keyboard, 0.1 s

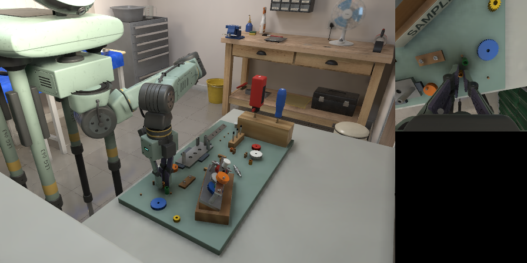R -94 492 629, 0 100 0, -72 0 -70, 9. Base. Camera 1384, 0 47 88, 100 -1 0

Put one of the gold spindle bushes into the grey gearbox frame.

> x9
